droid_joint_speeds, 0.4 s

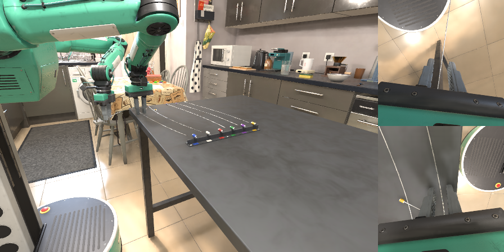R joints 99 17 -114 113 -90 68 168, 454 -5 862, 0 0 -100, -96 -28 0, 20. L joints 87 35 -119 140 64 -73 82, 309 130 809, 0 0 -100, 46 89 0, 26. Torso joints 600. Camera 340 -855 1124, 35 86 -37, 93 -37 2

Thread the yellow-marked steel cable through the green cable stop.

[0.00, 0.00, 0.00, 0.00, 0.00, 0.00, 0.00, 1.00, -0.02, 0.02, -0.01, -0.02, -0.02, 0.03, -0.03, 1.00, 0.001]
